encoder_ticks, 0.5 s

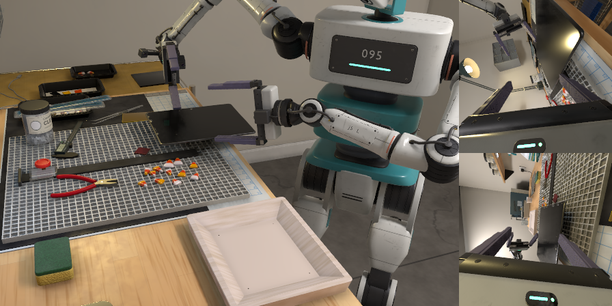R joints 47 130 -111 90 24 88 -48, 184 -537 131, 78 58 -22, -20 -10 -97, 128. L joints 64 -3 -87 100 34 -22 115, 298 -345 132, 2 -98 -20, 10 20 -98, 128. Torso joints 365. Camera 1339 159 638, -80 -36 -47, -42 91 2
2582,3525,780,3069,2326,3054,1507,128,2777,2015,1053,3181,2439,1797,3358,128,365

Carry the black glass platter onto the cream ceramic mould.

2564,3401,968,3121,2289,2981,1591,128,2684,2142,1132,3295,2396,1780,3368,128,365
